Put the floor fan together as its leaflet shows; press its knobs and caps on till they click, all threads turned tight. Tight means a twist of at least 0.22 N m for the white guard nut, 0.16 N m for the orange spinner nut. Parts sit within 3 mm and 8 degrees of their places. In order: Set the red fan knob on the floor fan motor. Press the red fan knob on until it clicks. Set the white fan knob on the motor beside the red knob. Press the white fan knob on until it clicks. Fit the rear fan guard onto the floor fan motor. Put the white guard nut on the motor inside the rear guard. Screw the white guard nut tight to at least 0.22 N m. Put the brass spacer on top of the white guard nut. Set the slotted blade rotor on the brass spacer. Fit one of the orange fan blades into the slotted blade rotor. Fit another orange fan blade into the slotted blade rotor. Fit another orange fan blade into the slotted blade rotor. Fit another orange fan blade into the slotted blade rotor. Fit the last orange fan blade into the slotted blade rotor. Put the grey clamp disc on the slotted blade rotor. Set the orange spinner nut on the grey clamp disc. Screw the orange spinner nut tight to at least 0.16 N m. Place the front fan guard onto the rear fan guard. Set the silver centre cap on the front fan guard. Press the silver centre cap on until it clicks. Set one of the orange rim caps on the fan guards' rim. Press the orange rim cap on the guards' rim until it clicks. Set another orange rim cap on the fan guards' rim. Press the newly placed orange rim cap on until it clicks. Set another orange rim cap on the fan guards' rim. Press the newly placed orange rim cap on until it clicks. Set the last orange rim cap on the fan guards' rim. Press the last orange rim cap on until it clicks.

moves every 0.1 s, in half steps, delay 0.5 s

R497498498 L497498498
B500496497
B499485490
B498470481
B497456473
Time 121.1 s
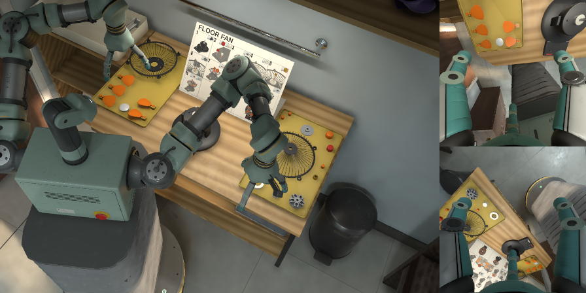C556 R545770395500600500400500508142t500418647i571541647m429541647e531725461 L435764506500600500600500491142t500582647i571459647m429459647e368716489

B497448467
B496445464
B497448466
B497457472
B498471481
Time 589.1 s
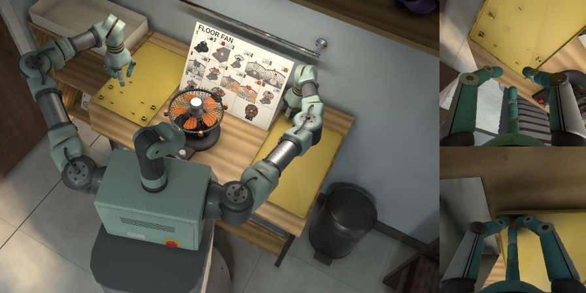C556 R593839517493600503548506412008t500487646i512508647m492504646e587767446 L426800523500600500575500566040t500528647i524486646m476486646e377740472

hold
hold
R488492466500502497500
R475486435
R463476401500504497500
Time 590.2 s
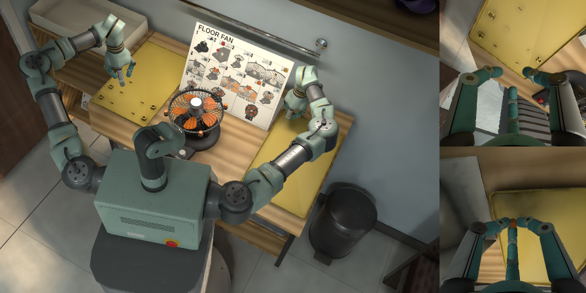C556 R591831507495600504547506412008t500487646i511508647m492504646e599761434 L426800523500600500575500566040t500528647i524486646m476486646e377740472

R370420532498506499500
R372422543498506499500
R376422548498508499500
R375424550498508499500
R376424548498508499500
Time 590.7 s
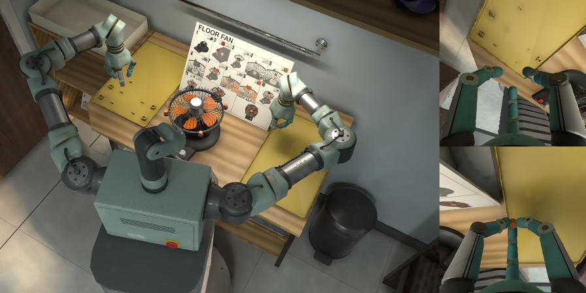C556 R573821490496600503541504409008t500488646i511508647m492504646e605755425 L427800523500600500575500566040t500528647i524486646m476486646e377740472

R373428549498508499500
R372434550500508500500
R366450551500508500500
R365468553501508498500
R362492553500508497500
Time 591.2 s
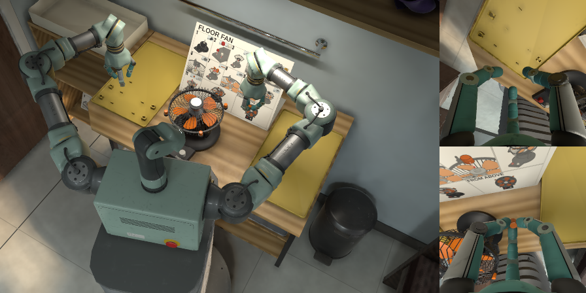C556 R545804500498600502536502407008t500488646i511508647m492505646e589745442 L426800523500600500575500566040t500528647i524486646m476486646e377740472

R365512553500506497500
R387528544500506500500
R420534531500504500500
R455530517i488492493m510497495
R477520508
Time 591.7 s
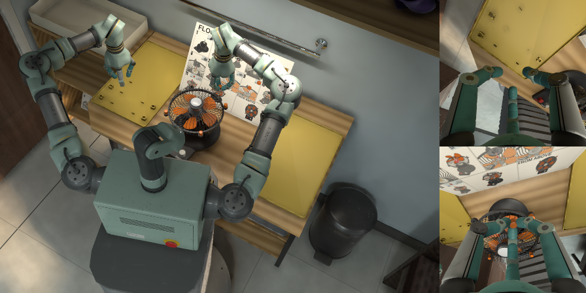C556 R516792511499600501530501405008t500488646i511508647m492505646e563737457 L426800523500600500575500566040t500528647i524486646m476486646e377740472

R489510502503502500500
hold
hold
R502498497500500500500
hold
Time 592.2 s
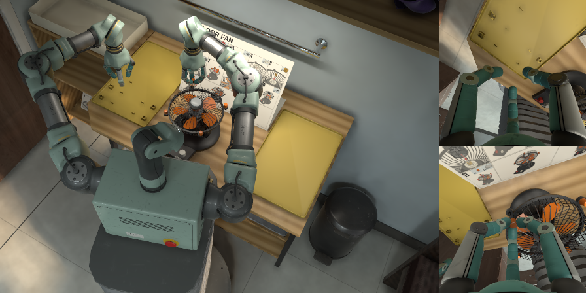C556 R493797521500600499526499404008t500488646i511509647m492505646e537741465 L426800523500600500575500566040t500528647i524486646m476486646e377740472

hold
hold
hold
hold
R504496495
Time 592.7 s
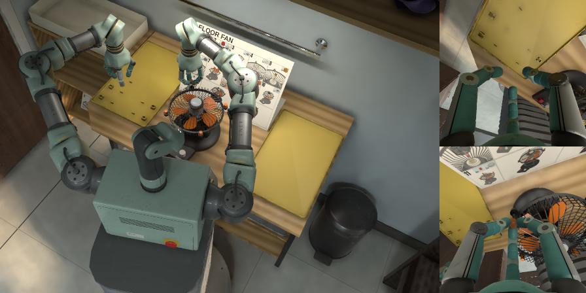C556 R491798521500600500526500403008t500488646i511509647m492505646e535742465 L426800523500600500575500566040t500528647i524486646m476486646e377740472

R505498496
hold
hold
hold
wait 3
R504506498496500499500t499509496i487493493m509497496
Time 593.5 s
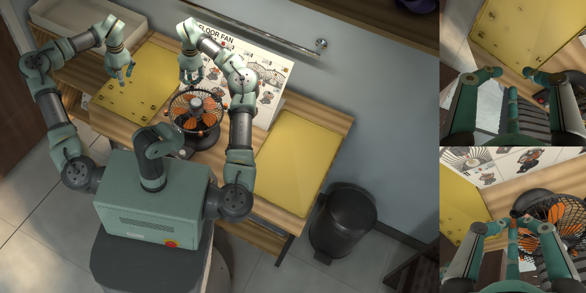C556 R492799521500600500526500403008t500488646i511509647m492505646e535742465 L426800523500600500575500566040t500528647i524486646m476486646e377740472

R506512499491500499500
R504518501488500499500
R503518500
R502514497496500499500
R504510495
R502506494
R501506496t499508496i488490493m511496495
R501504496
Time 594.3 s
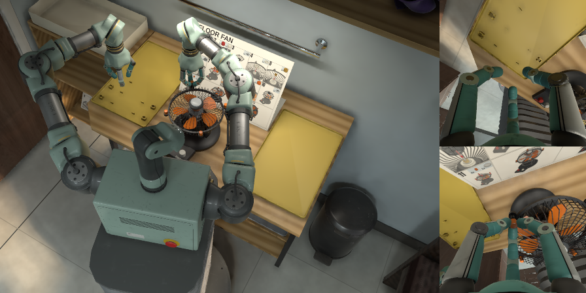C556 R492801522501600495526495403008t500489646i510510647m491505647e532743466 L426800523500600500575500566040t500528647i524486646m476486646e377740472

hold
hold
hold
Rt499506497i491493494m508498496
Rt500502499i497498498m503499499
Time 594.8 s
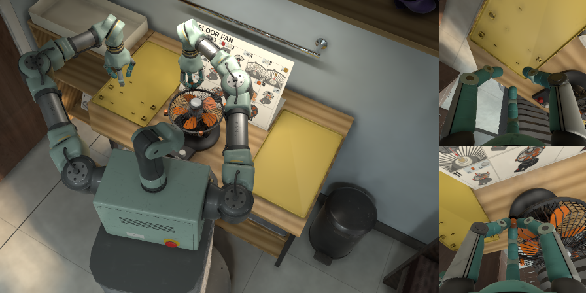C556 R492803522501600494526494404007t500489646i511510647m492505647e531745466 L426800523500600500575500566040t500528647i524486646m476486646e377740472

R502498497t500499500i501500500m499500500
Rt500498500i502501500m498501500
Rt500497500i503502500m497502500
Rt500497500i503502500m497502500
Rm497503500
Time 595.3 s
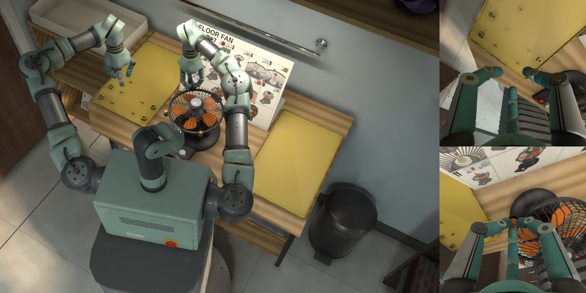C556 R492804522501600494526494404008t500488646i511509647m492505647e530745466 L426800523500600500575500566040t500528647i524486646m476486646e377740472

Ri501501500m497503500
hold
Ri499500500
hold
R504496498m499502501
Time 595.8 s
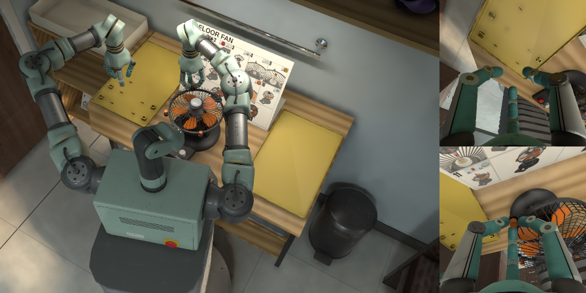C556 R492804522501600494526494404015t500484646i515512647m489506647e530745466 L426800523500600500575500566040t500528647i524486646m476486646e377740472

R506494499
R506486499504500501500
R505478496506500502500t500504500i497495499m504498499
R506476492510500503500i496494499m505496499
R504482488510500503500t500505500m505496499
R503492490t500505500i496497500m504497500
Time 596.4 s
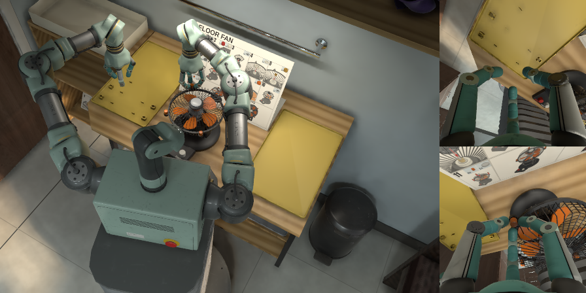C556 R492804522501600494526494404018t500484646i514512647m486508647e530745466 L426800523500600500575500566040t500528647i524486646m476486646e377740472

Rt500505500i496498500m504498500
R501502496t500505500i496498500m504498500
R501504496t500505500i496497500m505497500
R502512497i496497500
R502520497t500502499i499499499m502498498
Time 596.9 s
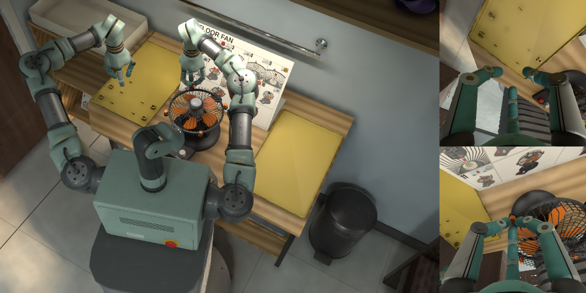C556 R493800522500600499526499403007t500488646i511507646m490506647e535743465 L426800523500600500575500566040t500528647i524486646m476486646e377740472

R502528497t500506497i494496497m507496496
R502534497t500509496i490494494m511493493
Rt500511495i487492493m514491492
R504532495
Ri487492492
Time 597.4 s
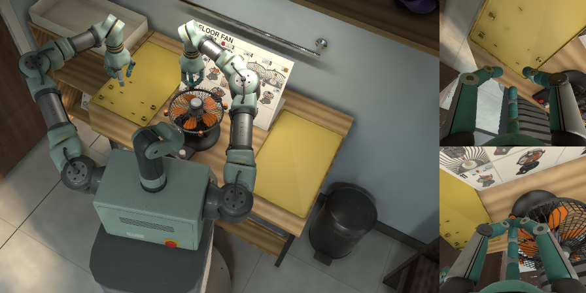C556 R493802522500600500526500403000t500493648i507505648m493504648e536743465 L426800523500600500575500566040t500528647i524486646m476486646e377740472

hold
hold
R504496495
R505458494t500510495i488492493
R512416484t500503497i495496495m506496495
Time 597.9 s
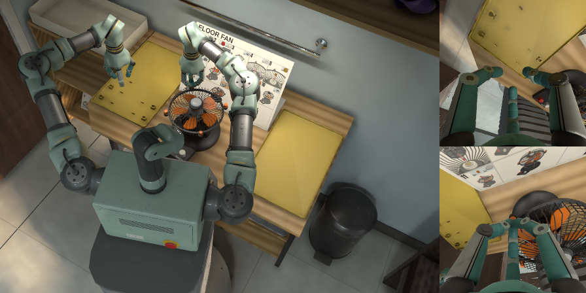C556 R493802522500600502526502403000t500494647i507505647m494505647e536745466 L426800523500600500575500566040t500528647i524486646m476486646e377740472

R521384468t500488499i508504499m492504498
R539408437502498501500t500479500i517509500m483509499
R554450413t500480500i517510501m482510500e602472473
R569488395500498500500i512507501e627498469
R578502386498498499500t500496500
R584508378
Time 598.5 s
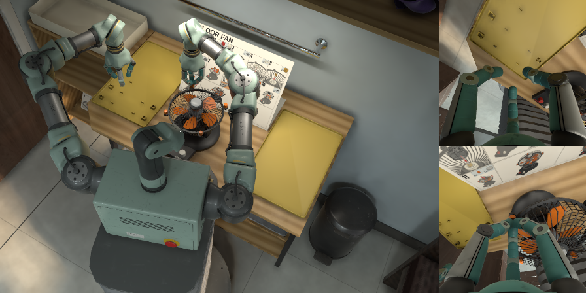C556 R493797522500600500526500403000t500494647i507504647m494504647e536741465 L426801524500600499575501566040t500528647i524486646m476486646e378740472

R583516372
R583522372499498502500
R583528372
R585528374497496500500
R583528372
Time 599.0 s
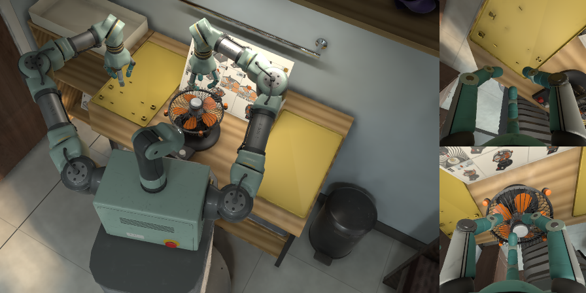C556 R505786504500600501527501404039t500472646i524513646m476514646e558733458 L426800523500600500575500566040t500528647i524486646m476486646e377740472

R582528374498498499500
R582528374498498499500
R582528374
R582528374
R572524387498498499500
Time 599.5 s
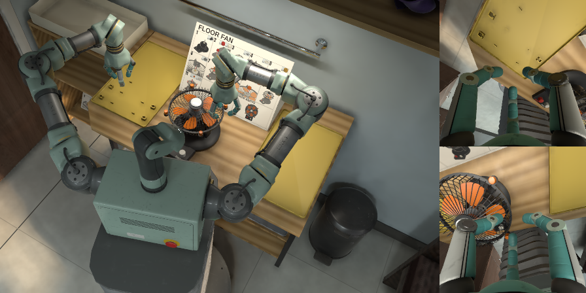C556 R523791477500600501528501404040t500472647i524514646m476514646e585737443 L426800523500600500575500566040t500528647i524486646m476486646e377740472

R559518409
R539510439
R518506469
hold
R498498499
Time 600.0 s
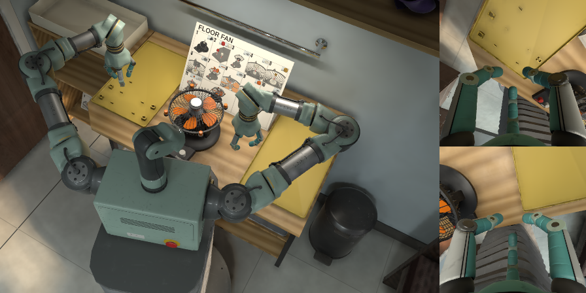C556 R541797449500600501530501405040t500472647i524514646m476514646e605743421 L426800523500600500575500566040t500528647i524486646m476486646e377740472

hold
hold
hold
hold
hold
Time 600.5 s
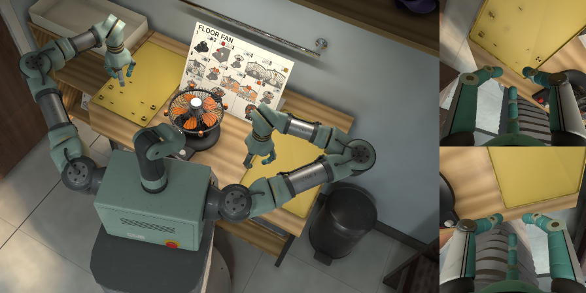C556 R550800437500600500531500405040t500472647i524514646m476514646e613747407 L426800523500600500575500566040t500528647i524486646m476486646e377740472

hold
hold
hold
hold
hold
